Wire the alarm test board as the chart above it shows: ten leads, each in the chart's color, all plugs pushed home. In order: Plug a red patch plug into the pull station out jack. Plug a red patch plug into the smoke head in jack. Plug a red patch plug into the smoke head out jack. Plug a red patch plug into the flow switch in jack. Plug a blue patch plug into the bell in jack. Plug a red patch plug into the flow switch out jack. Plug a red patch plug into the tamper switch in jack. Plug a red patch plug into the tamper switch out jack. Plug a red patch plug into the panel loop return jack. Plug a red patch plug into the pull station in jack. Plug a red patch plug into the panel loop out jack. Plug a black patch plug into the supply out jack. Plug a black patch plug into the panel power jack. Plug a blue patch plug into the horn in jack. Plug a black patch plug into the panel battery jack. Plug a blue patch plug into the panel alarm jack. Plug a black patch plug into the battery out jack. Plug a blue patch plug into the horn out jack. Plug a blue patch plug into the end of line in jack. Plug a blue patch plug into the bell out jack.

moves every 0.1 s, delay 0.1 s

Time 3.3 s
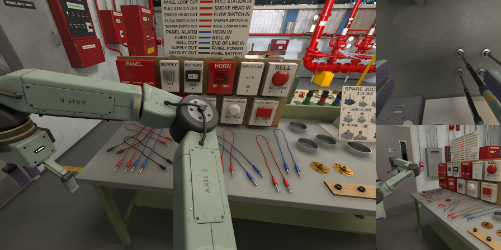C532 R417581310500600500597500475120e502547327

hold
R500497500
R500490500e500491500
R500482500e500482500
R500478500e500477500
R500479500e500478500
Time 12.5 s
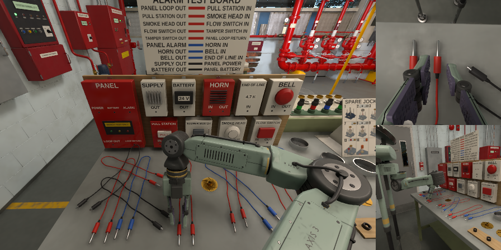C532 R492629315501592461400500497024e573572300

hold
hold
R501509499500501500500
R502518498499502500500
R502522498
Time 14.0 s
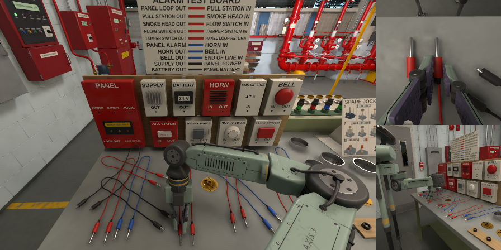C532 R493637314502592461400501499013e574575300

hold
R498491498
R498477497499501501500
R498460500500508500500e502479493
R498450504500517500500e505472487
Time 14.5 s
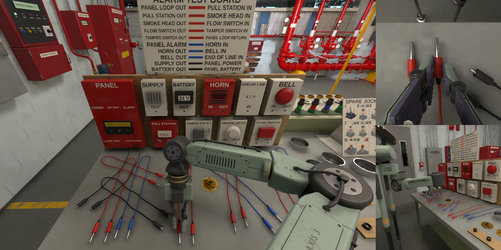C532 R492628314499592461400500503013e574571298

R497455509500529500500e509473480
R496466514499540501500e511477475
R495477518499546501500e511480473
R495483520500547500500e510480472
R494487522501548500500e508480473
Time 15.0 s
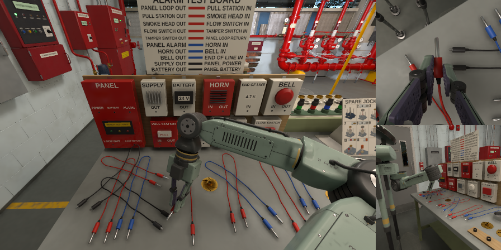C532 R490611321474592471425500567013e579559286

R494491524501547500500e508493480
R493495527500547500500e505494485
R493498529500547500500e504498490
R493500531500548500500e500495495
R492502531501547500500e498496501
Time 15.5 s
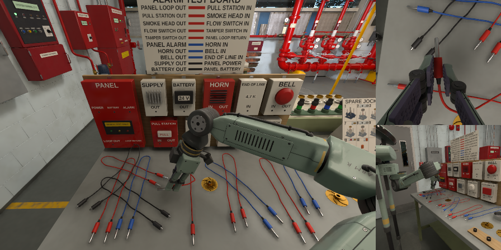C532 R487609334462592497493501600013e581555280

R492505532501546499500e495497509
R492506534501546499500e491498517
R492508537500547500500e487501525
R492510538500547500500e482502532
R493512538500546499500e477501536
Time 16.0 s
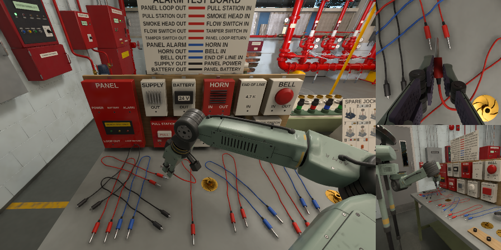C532 R483613354475593527575501566013e575555290

R493513540501546499500e472505541
R493515546501544499500e465504544
R492517551500539500500e460501542
R494518553500527499500e463505536
R495517552501515499500e469510529
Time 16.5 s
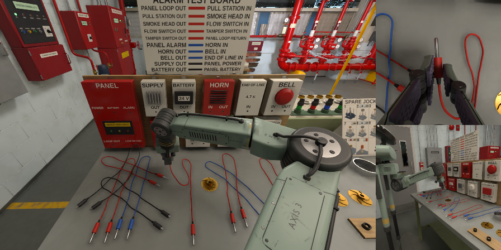C532 R479620375498593536600501505013e562556307

R497514543e479511520
R499510532501502500500e486509513
R500505516
R500502505
hold
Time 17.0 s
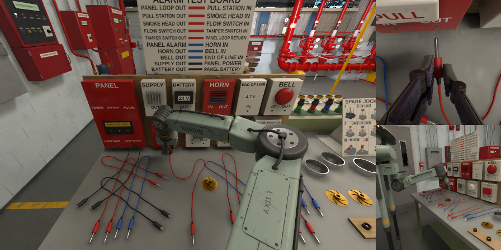C532 R479625392501593537600500496013e552560317

hold
hold
R500500504
R500500508499501499500
R500501510
R500500510
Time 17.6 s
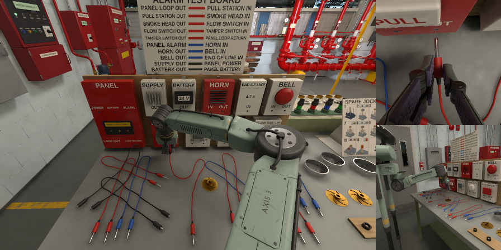C532 R478625393502593536600500496013e550561318

R500500509504499500500
R500500507508499500500
R501500505514497500500
R500500503520496500500e516496488
R500500500523496500500
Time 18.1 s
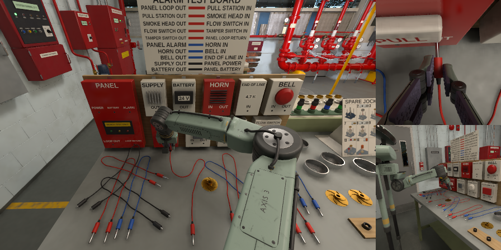C532 R479625397502589546600499497013e551562318

R500500499524497500500
R500501500522498501500
R500501502519499501500e510510496
R500500507511499500500
R501501511
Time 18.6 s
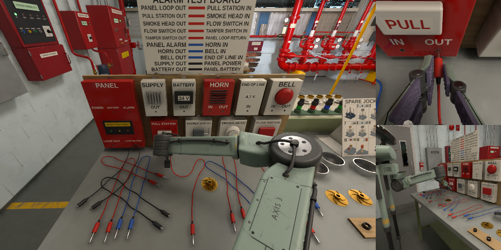C532 R479626397499565576600500501013e558564313

R501501515
R501501519501500500500
R501501517
hold
hold
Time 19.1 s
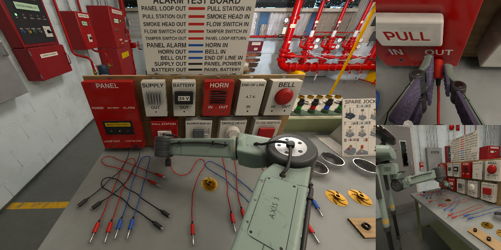C532 R479626402499563578600500502013e558565314

hold
R500500504501500500511
R500500502
R500500501
R500499497
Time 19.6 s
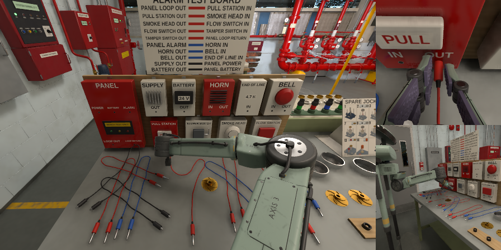C532 R478626402499562579600500502024e558566314

R501492489e503492495
R502485479500498500500e509485488
R506478465499490500500e524478471
R509477457497481499500
R511481457495472498500
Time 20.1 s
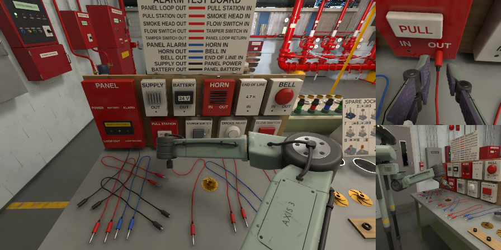C532 R481618389488563577599499515024e567557303

R510487463494466498500
R510491470494466498500
R509492475496470498500e515484461
R507493480497474498500e519515476
R507495480496473498500e526548486
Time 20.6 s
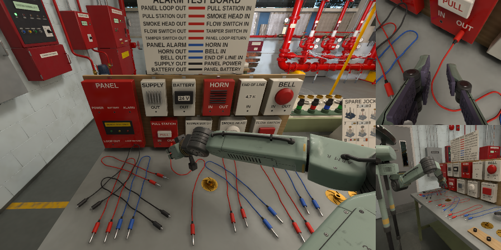C532 R485612373455570555577498564024e579551280

R508496475496469497500e524564493
R509497469496463496500
R510498465497459495500
R511499461497455494500e500533510
R511501460498454493500e495517515
